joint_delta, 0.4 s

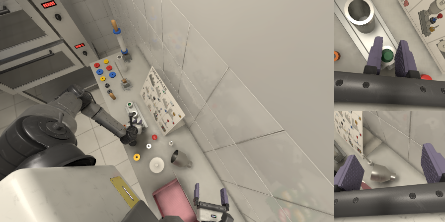R joints -46 -6 6 140 59 -49 115, 250 -155 394, 77 54 -35, 57 -82 0, 94. L joints 14 51 -93 96 -26 -74 -43, 245 364 121, 59 40 -70, 56 -83 0, 23. Torso joints 677. Base. Head 45 69. Camera 200 39 1011, 26 26 -93, 71 -71 0

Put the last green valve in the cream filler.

L507499506524512482479501 B500500500 E499500
